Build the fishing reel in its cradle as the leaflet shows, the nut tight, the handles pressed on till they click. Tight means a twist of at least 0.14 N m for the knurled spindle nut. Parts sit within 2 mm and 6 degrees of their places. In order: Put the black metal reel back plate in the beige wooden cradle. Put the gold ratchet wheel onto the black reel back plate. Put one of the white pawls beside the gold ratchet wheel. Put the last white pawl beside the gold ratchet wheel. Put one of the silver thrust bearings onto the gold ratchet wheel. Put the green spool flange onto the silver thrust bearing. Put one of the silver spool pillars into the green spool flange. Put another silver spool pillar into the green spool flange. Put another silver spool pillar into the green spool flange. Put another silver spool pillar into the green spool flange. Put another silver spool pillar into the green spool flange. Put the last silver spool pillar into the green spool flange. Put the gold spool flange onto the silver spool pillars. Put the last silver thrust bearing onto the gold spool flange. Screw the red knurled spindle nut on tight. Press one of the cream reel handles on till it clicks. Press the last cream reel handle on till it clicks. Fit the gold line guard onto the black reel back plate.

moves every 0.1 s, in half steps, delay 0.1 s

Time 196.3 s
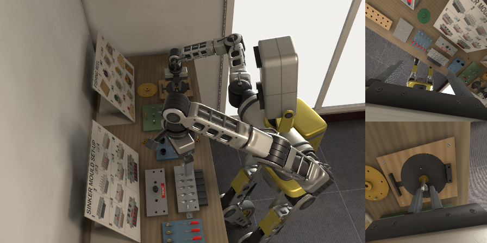C549 R481830587500600500600500508019e549755577 L489720399500600500455500589110e551700391

R473464453500548500500
R460472433500562500500
R455484422500570498500
R452490418500574500497e449506497
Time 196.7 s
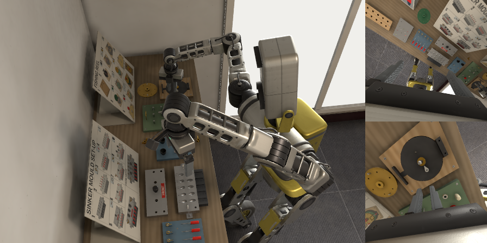C549 R474823576500600500595500469019e546753577 L489720399500600500455500589110e552700391

R452498418500574500500e447510495
R452502418498574500500e442510492
R455512426498570500500
R462520435500562500500
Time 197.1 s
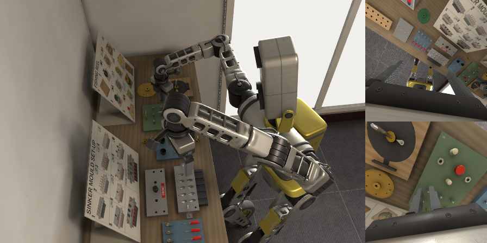C549 R464823558500600500565500424016e534754576 L489720399500600500455500589110e551700391

R476524457500544500500
R489524479500526500500
R497514494
R500504498
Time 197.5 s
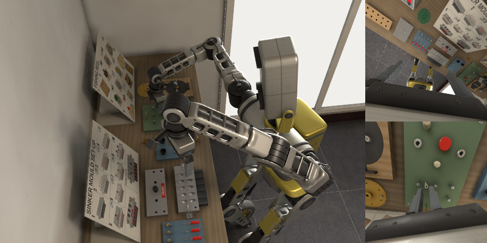C549 R459828550501600500541500409016e525755574 L489720399500600500455500589110e551700391

hold
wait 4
R500506500500498500500
R500512500500496500500
R500518500500496500500
